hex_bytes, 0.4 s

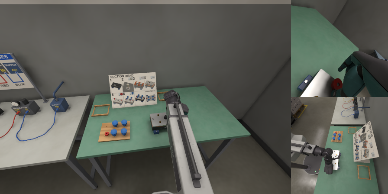R 265 664 600, -1 100 -1, 99 1 14, 31, tips 7 9 123, 15 73 123, 6 36 87, -8 31 78, -18 32 70. Base. Camera 1612, 0 63 77, 100 0 0

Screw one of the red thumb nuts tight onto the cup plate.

7366FC80A8087FE771D7282E8437E78008008008008008008008008008008008008027FE7FD
